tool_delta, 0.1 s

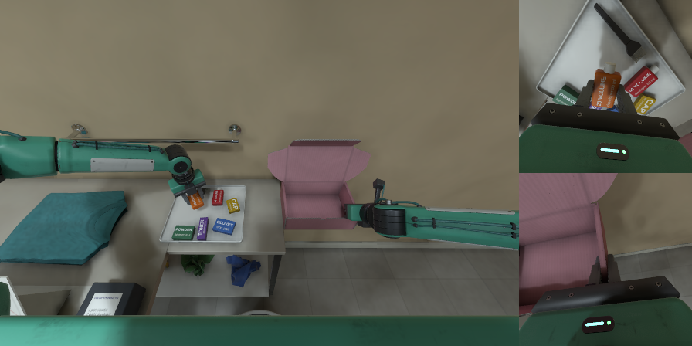R 331 595 381, 0 75 66, 100 1 0, 9. L -250 608 429, 1 100 1, 85 -2 52, 43. Base. Head 0 47. Camera 681, 0 73 68, 100 0 0

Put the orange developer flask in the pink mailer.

R500501500500500500491 L470535467500500507490 B500500500
